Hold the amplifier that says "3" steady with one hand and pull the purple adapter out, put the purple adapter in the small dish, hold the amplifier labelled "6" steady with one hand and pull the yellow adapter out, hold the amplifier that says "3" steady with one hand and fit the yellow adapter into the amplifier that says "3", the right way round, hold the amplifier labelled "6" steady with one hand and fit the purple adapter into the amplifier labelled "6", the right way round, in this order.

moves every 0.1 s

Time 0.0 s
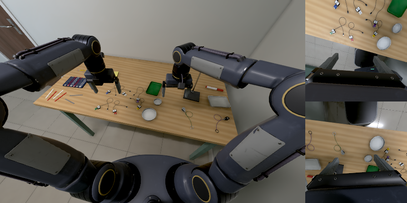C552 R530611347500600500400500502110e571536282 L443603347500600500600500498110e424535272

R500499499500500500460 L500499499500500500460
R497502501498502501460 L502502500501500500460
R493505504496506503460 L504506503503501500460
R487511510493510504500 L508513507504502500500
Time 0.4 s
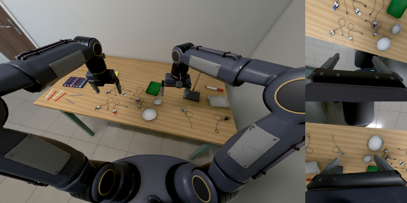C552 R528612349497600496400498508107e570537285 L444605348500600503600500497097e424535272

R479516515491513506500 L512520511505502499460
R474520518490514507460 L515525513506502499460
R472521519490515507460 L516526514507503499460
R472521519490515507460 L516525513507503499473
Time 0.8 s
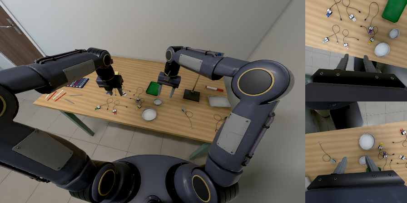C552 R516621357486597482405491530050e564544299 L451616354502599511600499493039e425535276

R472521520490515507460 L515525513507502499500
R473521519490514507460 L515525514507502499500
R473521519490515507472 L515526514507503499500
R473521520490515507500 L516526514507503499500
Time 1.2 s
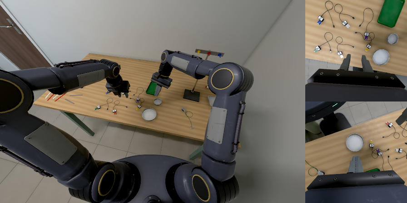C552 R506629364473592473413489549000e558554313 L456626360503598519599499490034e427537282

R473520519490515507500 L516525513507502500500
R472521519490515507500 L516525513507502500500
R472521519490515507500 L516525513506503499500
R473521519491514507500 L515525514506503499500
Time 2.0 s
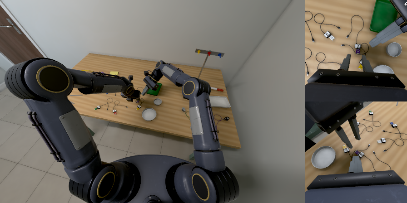C552 R481648382441573465447497585000e547584332 L470650373508592538598499482034e436543299

R485512511493511505500 L509514507505502500500
R492506506496507503500 L505507504
R496501501498503502500 L502502501502500500500
R499499499500501501500
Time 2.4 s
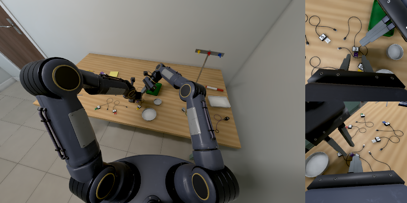C552 R477651385435568466455500589000e545591334 L472653375508590542598500481034e441544302

hold
L500499499
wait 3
R500499498 L500498498
hold
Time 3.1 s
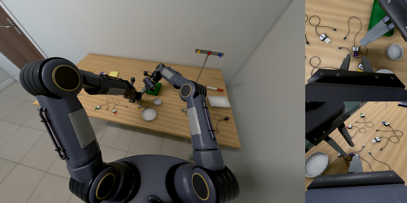C552 R478651385435568467455500589000e545590334 L472653375508590542598500481034e441544302

hold
hold
R495502496 L501502500500500500490
R489505493 L501504501
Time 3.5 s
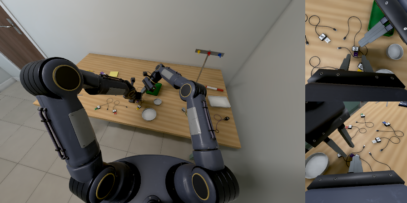C552 R477651384435568467455500589000e545590334 L472653375508591542598500481034e441544302

R486511492 L501508502
R487515493 L501511503
R492514495 L501513503
R498509498 L501512502
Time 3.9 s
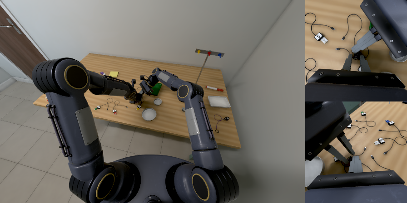C552 R471657382435568467455500589000e543592334 L472659376508591542598500481024e443546306

R501507498 L501508501500500500500
R501508498 L500506500
R501508498 L500504499
R502510498 L501503499
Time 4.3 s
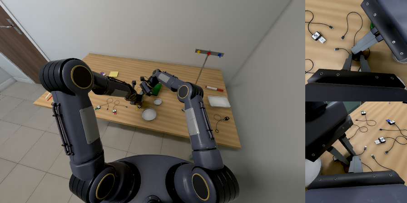C552 R471659382434567467455499589000e543593335 L472661377508591542598500481024e445547308

hold
R502510498
R501510498499500498500
hold
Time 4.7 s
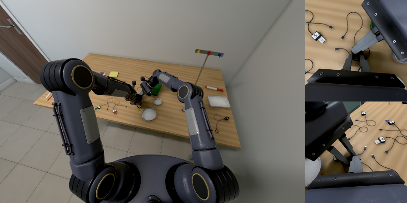C552 R471659382433567467455499589000e543593335 L472661377508590542598500481024e445548309

R501510497
hold
hold
L500502500499500500490
L500502500499500500490
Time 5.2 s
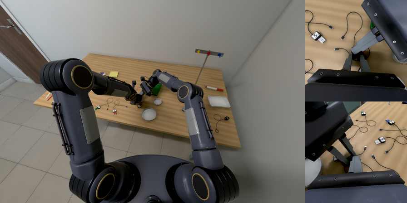C552 R471659382433567467455499589000e543593336 L472661377508591541598500481024e444548309

L500502499500500500490
hold
hold
L500502500500501501492
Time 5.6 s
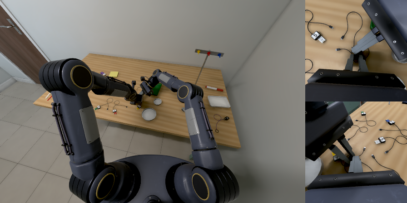C552 R471659382433567467455499589000e543593336 L472661377509591542598499481015e444548309

L500502500500501501492
L500502500500500500492
hold
hold
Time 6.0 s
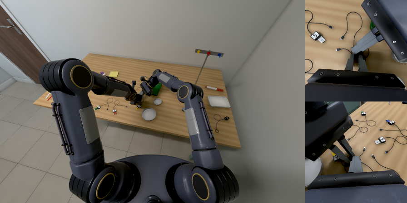C552 R471659382433567467455499589000e543593336 L472661377509591542598499481014e444548309

L500502499
L500502498
L499502496
L499502494
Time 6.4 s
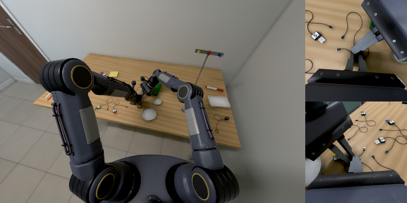C552 R471659382433567467455499589000e543593335 L472661377509590542598499481014e444547308

L498502491499500501500
L498502489
L498502488
R502510498
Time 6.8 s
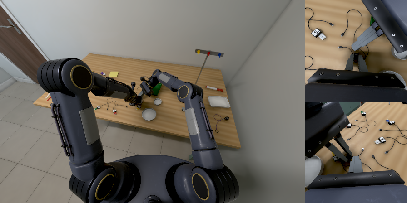C552 R471659382433567467455499589000e543593335 L472661374509590542598500481014e445546307

hold
L499502497
R501510497
hold
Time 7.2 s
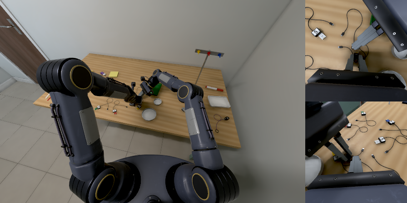C552 R471659382433567467455499589000e543593335 L472661374509590542598500481014e445546307

hold
R501503498 L499497497
R503494498 L499491496
R508481499 L501481495
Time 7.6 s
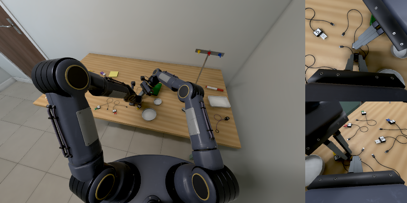C552 R472658381434568466455500589000e544592334 L472660373508591541598500481014e444545305

R515469500 L504475493
R518473499 L506478493
R515484498 L506486495
R508493498 L504493498
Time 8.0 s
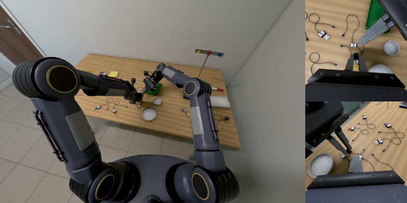C552 R479648381435568467455500589000e548585333 L474651371508591541598500481014e441542299

hold
hold
hold
R508500494 L506500500500502500500
R518500489501501500500 L513500501500503500500
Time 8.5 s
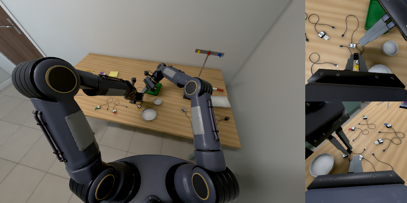C552 R479648381435568467455500589000e550583332 L474651371508591541598500480014e441542299

R531499483501502500500 L523500502500504500500
R540499477500502499500 L531501502500506500500
R545500474500502499500 L535501503500506500500
R547500472e539479481 L536500503501506500500
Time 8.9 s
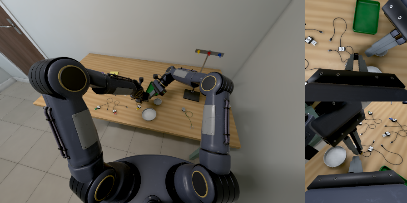C552 R495648372434569469458500591000e564572326 L486651372512591540596500472014e447544303

R547500472500502500500 L536500503501506500500
R546500473 L536500503500506499500
R546500474500501499500 L535501503500506499500e512510513
R543500475500501499500 L533501503500506500500e512510512
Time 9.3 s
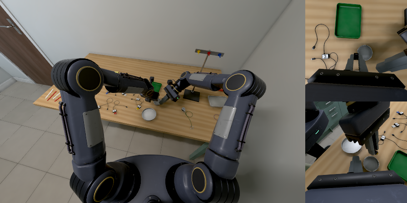C552 R516648360433569471460500592000e578564316 L502651374516591539593500464014e453547307

R533500480500501499500 L525500502501505500500e510508509
R521500487500501499500 L516499501501503500500e506505506
R509499493 L507499500500502499500e503503504
R503499497 Le501502502
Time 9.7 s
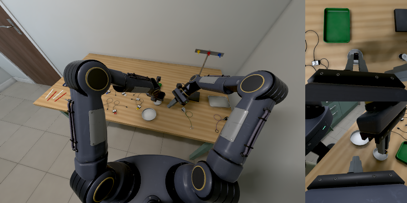C552 R526648355433570473462500592000e584560310 L510652375518591539591500459014e456549310

L499500499500500500500
hold
hold
hold
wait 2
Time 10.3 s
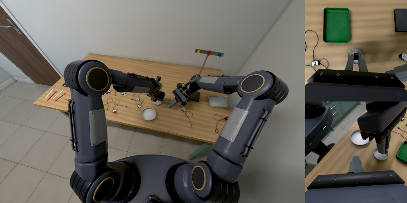C552 R526648354434570473462500592000e584560310 L510652375518591538591500459014e456549309

R498500500
hold
hold
hold
L498503500
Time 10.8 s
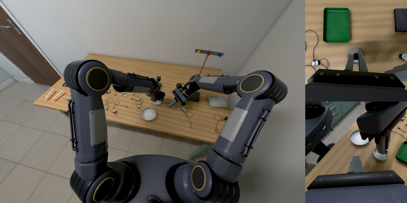C552 R526648355434570472462500592000e584561311 L510652375518591538591500459014e456549309

L498508501
L498514501
L499518500
L499515499
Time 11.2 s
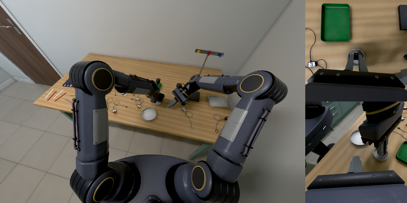C552 R526648355434570473462500592000e584561310 L509657376518591538591500459014e458551312

L500511499
L499506500
L499504499
hold
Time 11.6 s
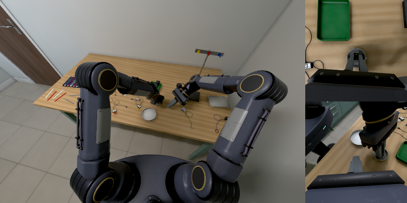C552 R526648355434570473462500592000e584561310 L509661376518591538591500459014e460552313

hold
hold
L500500499500500500510
L500500499500500500508
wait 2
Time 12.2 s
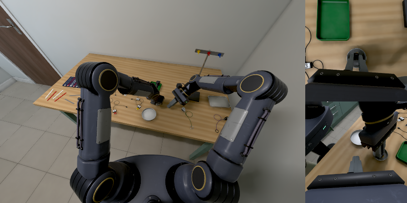C552 R526648355434570473462500592000e584561311 L509661376517591538591500459020e461552313

hold
hold
R498499499 L499498499
R492500501 L499492499
R484500503 L498484499
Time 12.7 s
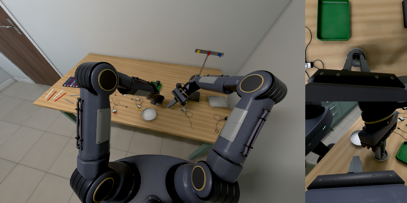C552 R524648355434570473462500592000e583561311 L509660376517591538591500459022e460552312

R472501507 L488476495500502500500
R462501510 L477474490500504500512
R456501511 L466484485500506500500
R455501511 L459495481500507500500
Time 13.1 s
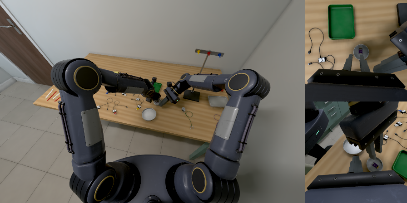C552 R510649359434570472461500592000e576563317 L501651372519591537589500454022e449546307

R455502512 L455501479500507500500
R456502512 L456503479500507500500
R458502512 L457503480500507500500
R460502511 L459503481500507500500
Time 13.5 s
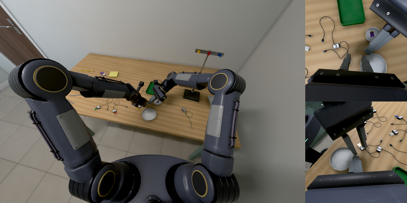C552 R493650364434570472461500592000e564568323 L484652364523591536584500446034e432544300

R469501507 L468502485500506500500
R480500504 L479501489500505500500
R491499502 L491500495
L498500498
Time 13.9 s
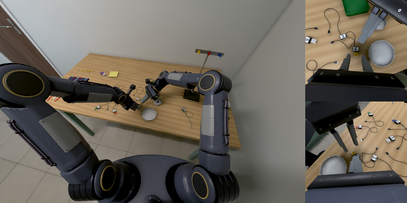C552 R482651367434570472461500592000e558571326 L472653359526590534579500439034e423544295

R501500500 L501500499
hold
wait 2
R501499499
R502499499 L501499499
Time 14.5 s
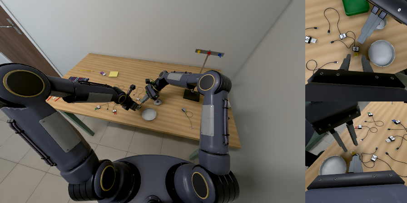C552 R482651367434570472462500592000e558571326 L472653359526590534579500439034e423544295

hold
hold
hold
R494501496500501501500 L501502500500500500490
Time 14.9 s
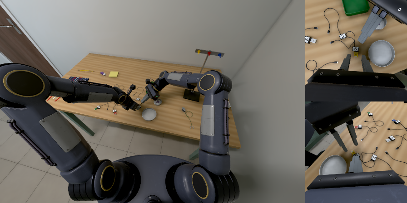C552 R482651367434570473462500592000e558571326 L472653359526591534579500439034e423544295

R488504494 L502504500
R484510492 L502507501500501500500
R484514493500501500500 L502510502
R489514495 L502512502500501500500
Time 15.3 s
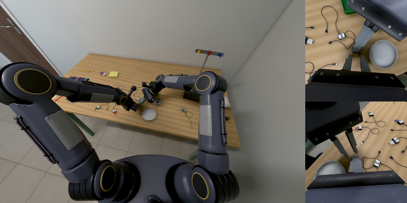C552 R475656365433569473463500593000e555573327 L473657360526591533579500438024e424546298

R497510498 L502511501
R501508499 L501508500
R501508498 L501506499
R501507498 L501504499
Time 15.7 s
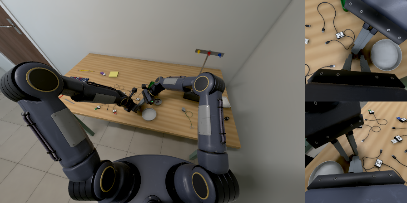C552 R475659364432569474463500593000e555575328 L473661360526591533578500438024e426547302

R502508498 L500502500
R502508498 L500501500
hold
hold
L501501500
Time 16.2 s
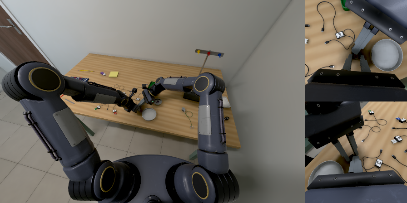C552 R475659365432568474463499593000e555575329 L473661360526591533578500438024e426548303

L501501500500501500476
R501508498
hold
hold
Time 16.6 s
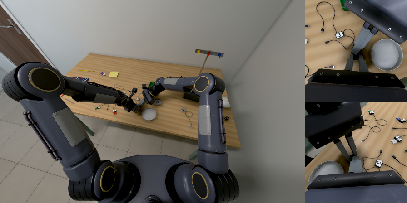C552 R475659365432568474463499593000e555575329 L473661361527591533578500437015e426548303

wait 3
L500501499
L499501498
L497501496
L496501494
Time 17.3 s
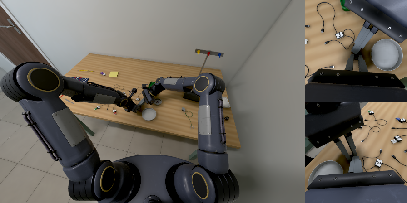C552 R475659365432568474463499593000e555575329 L473661360527590534578500437014e425548302

L494501492
L494501491
L496501494
hold
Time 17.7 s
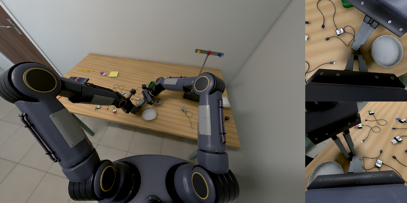C552 R475659365432568474463499593000e555575329 L471661358527590533578500437014e425547301

L499501499
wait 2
R501504498 L499497498
R501498498 L499492498500499501500
R502487499 L499483498500496500500
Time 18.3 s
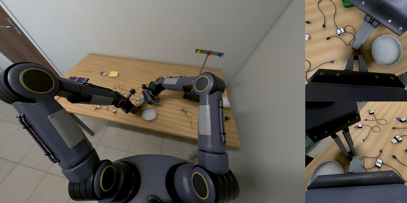C552 R475659364432569473463500593000e555575328 L471660358526591533578500438014e425546299

R503476502500499500500 L498477498500492500500
R505476510500498500500 L499476504499488500500e504490487
R505484519500497500500 L501480513499486501500e508494495
R504493526500497500500 L502485521499485501500e513497503
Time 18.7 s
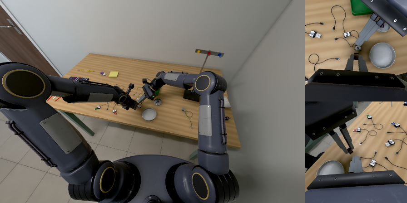C552 R477650369433569472461500592000e554573328 L471651360520591536587500451014e426542294

R503499528500497501500 L502489523499485501500
R502502528500497501500 L502492523500485500500
R501503527500497501500 L503493523500485500500
R500502521 L502494518500488501500
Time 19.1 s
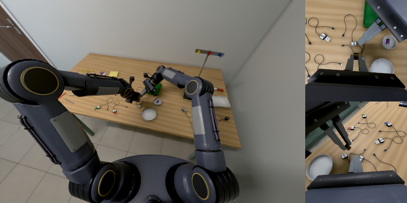C552 R478650380434568469457500590000e548585333 L471648369513592538595500469014e433542297

R501501513500498500500 L502496511500491501500
L501497505501495500500
L500499501501498500500
R500499499
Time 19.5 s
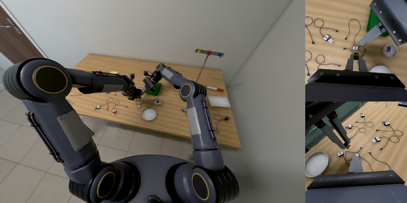C552 R478651385435568467455500589000e545590334 L472646373508592539598500481014e436542298

hold
R500500499
hold
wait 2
R500499498
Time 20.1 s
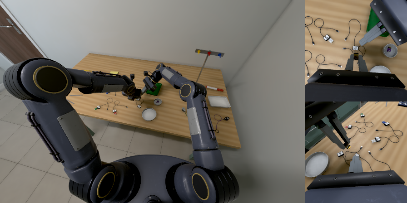C552 R478651385435568467455500589000e545590334 L472646373507592539598500481014e436542298

hold
hold
R500500499
hold
R497501497 L501501499499500500500
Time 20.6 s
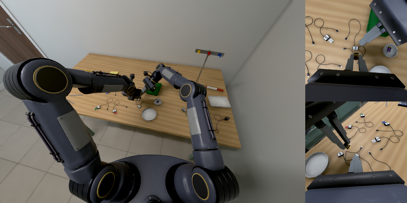C552 R477651385435568467455500589000e545590334 L472646373507592539598500481014e436542298

R492503495 L500505499
R487507493 L500512499
R485513492 L500519498
R489515494 L500522498
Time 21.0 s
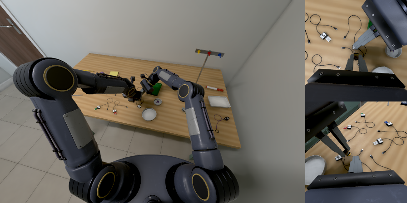C552 R472655382435568467455500589000e543591334 L472653373507592538598500481014e438544301

R495512496 L500524499
R499509498 L501520499
R501508498 L501515499
R502508498 L500508500
